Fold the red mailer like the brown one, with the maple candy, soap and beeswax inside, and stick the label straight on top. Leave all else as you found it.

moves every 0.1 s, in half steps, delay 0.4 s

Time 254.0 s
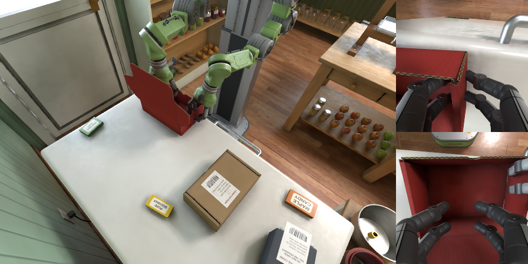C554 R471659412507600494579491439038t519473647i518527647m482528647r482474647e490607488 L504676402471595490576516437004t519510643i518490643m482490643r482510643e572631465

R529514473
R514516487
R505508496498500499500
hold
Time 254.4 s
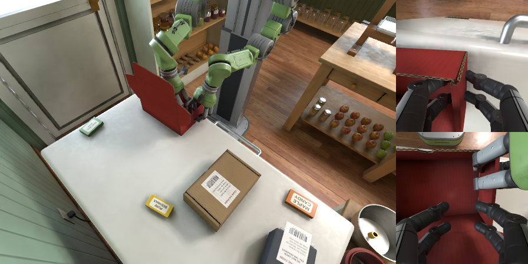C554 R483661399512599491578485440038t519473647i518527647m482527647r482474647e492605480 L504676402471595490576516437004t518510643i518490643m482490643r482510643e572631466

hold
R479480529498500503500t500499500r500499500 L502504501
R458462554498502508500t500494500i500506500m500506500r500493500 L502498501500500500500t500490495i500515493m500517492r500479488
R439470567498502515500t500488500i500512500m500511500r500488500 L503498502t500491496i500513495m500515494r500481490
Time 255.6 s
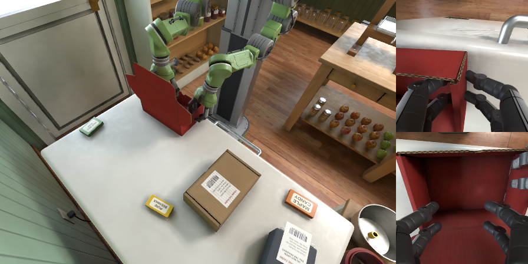C554 R466658414497599485579494439072t519456647i518544647m482544647r482457647e492612496 L504676402471595490576516437005t518510643i518490644m482490643r482510644e572631466

R419502562499504518500 Lm500512495
R413504552502504513500 L499500502
R408506540504502505500
R404508524507500495500
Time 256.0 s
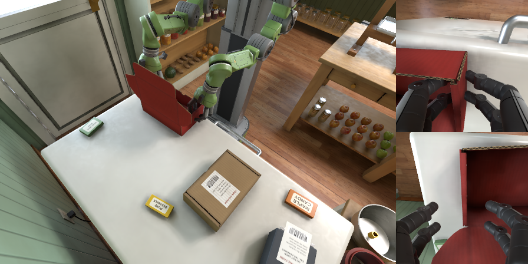C554 R449659428482597484578505438073t519456647i518545647m482545647r482455647e491618507 L504676402471595490576516437005t518511643i518489644m482490643r482510644e572631466

R400510510510500487500
R400512498511502481500
R404512491511502476500 Lt500494498
R415510488510500478500
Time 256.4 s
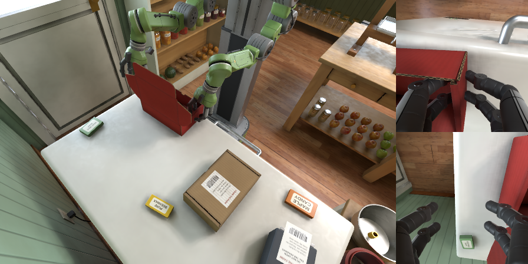C554 R430660440473595485576511437073t519456647i518545647m482545647r482455647e487621511 L504676402471595490576516437005t518511643i518489644m482490643r482510644e572631465

R428506489508500482500
R439506491507500483500 Lt500494497
R462500494506500490500
R488498498502500497500
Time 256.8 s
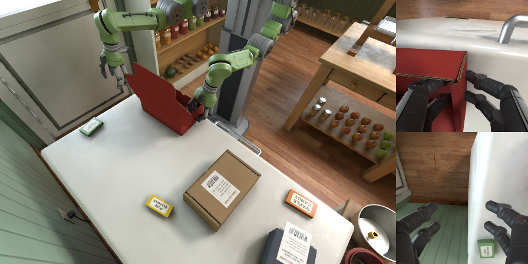C554 R408663440487599493577506437073t519456647i518545647m482545647r482455647e468612500 L504676402471595490576516437005t518511643i518489644m482490643r482510644e572631466

hold
hold
hold
hold
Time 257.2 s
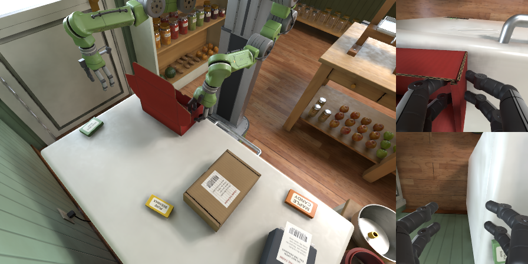C554 R395665439500600500578500437073t519456647i518545647m482545647r482455647e452600491 L504676402471595490576516437005t518511644i518489644m482490643r482510644e572631466

hold
R504498500 L503500499
hold
hold
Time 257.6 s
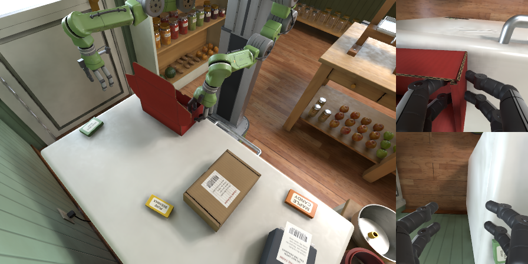C554 R395665438500600500578499437073t519456647i518545647m482545647r482455647e452599491 L504676402471595490576516437005t518511644i518489644m482490643r482510644e572631466

hold
B502500501
B509500506
B520500513
R500500496 B531500520
B539500525
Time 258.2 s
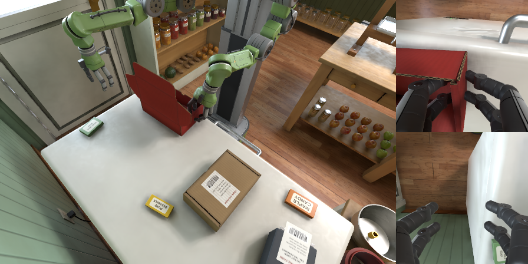C554 R395665438500600500578499437073t519456647i518545647m482545647r482455647e452600491 L504676402471595490576516437005t518511644i518489644m482489643r482510644e572631466

B543500528
B544500528
B541500526
L508500507 B534500522
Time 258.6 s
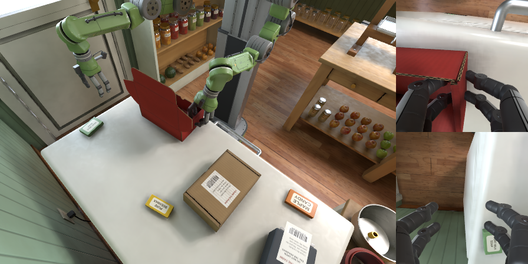C554 R394664424500600499580499441073t519456647i518545647m482545647r482455647e448599481 L504676392472595488578516440005t518511644i518489644m482489643r482510644e569631460

B524500517
B513500510
hold
hold
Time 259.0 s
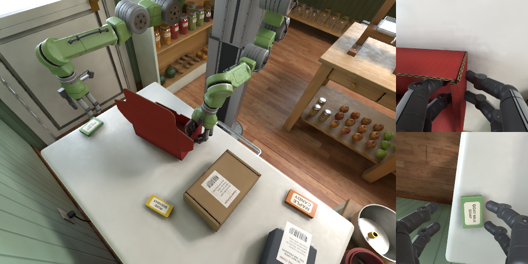C554 R391665394501600500585500447073t519456647i518545647m482545647r482455647e442599457 L503676372473595486583516447005t518511643i518489644m482489643r482510644e564631446

hold
hold
hold
hold
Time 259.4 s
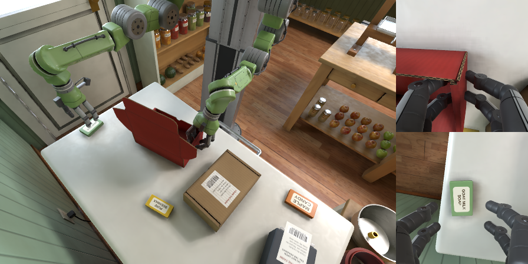C554 R391665387500600500586500450073t519456647i518545647m482545647r482455647e440600448 L505676367473595486584516449005t518511643i518489644m482489643r482510644e562631441

Lm500513494
hold
hold
R505534507r500501500e502534501 L503498502e499498497
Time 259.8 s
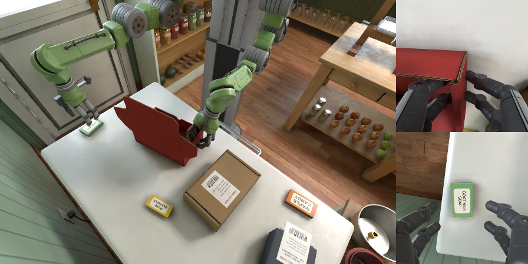C554 R391665387500600499586499449073t519456647i518545647m482545647r482455647e440599448 L505676368473595485584516449005t518511643i518489644m482489643r482510644e562631441

R508568509t500504500i500494500m500494500r500506500e502532501 L502498501e498500496
R507570508t500502500i500498500m500498500r500502500
R502546504i500497500m500497500r500503500
R504536505t500507499i500491499m500491499r500509499
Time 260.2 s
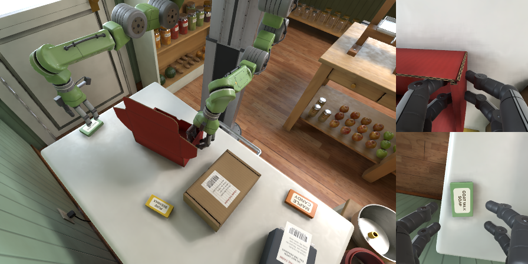C554 R391665387500600499586500449073t519456647i518545647m482545647r482455647e440599448 L505676368473595485584516449005t518511643i518489644m482490643r482510644e562631441

R502526504t500502500i500497500m500497500r500503500
R503514502i500501500m500501500r500499500
R503504502
hold
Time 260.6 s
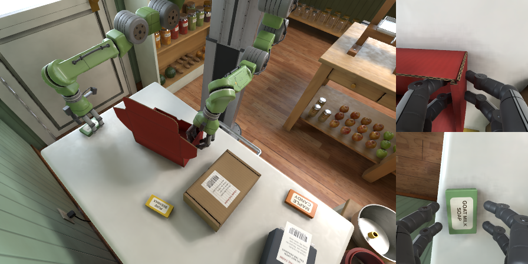C554 R392679388501600500586499450067t519458647i518541647m482541647r482459647e440605448 L504676367473595486584516449005t518511643i518489644m482490643r482510644e562631441

Rt500499500
Rr500499500
hold
R501496503
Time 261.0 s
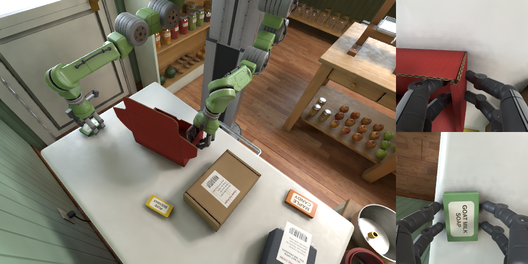C554 R392682388500600500586500449064t519460647i518540647m482540647r482461647e440607448 L505676367473595486584516449005t518511643i518489644m482490643r482510644e562631441

hold
hold
R502498504
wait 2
R502498501502498501500t500505500i500495500m500495500r500505500
hold
Rt500505500i500495500m500495500r500505500
